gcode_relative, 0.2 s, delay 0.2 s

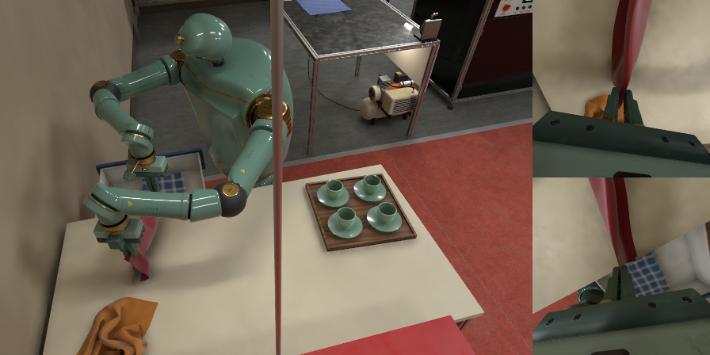R 442 53 926, 0 0 -100, 70 -72 0, 2. L 616 224 926, -1 0 -100, -71 70 1, 10. Base. Camera 727 931 1774, -47 -55 -69, -74 67 -2

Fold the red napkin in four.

T1 G91 G1 X-8.1 Y8.1 Z-10.3 A0.0 B0.0 C0.0 S5.2
T2 G91 G1 X-8.1 Y8.2 Z-9.9 A0.0 B0.0 C0.0 S5.9
